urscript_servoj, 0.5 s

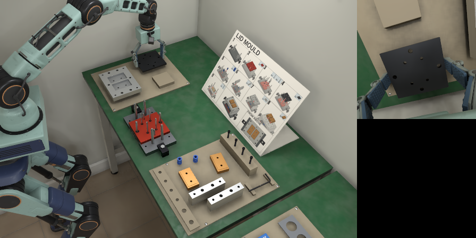R joints -26 62 13 59 -13 61 -62, 580 346 22, -1 0 -100, -98 -18 1, 124. Torso joints 335. Base. Camera 267 -964 1059, 23 64 -73, 95 -32 1
servoj([-0.4495, 1.0735, 0.2274, 1.0344, -0.2234, 1.0592, -1.0803])
rq_move(27)
set_torso([0.335])
set_base([0.000, 0.000, 0.0000])

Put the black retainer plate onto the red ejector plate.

servoj([-0.4490, 1.0377, 0.2320, 1.0321, -0.2200, 1.0958, -1.0804])
rq_move(53)
set_base([0.000, 0.000, 0.0001])
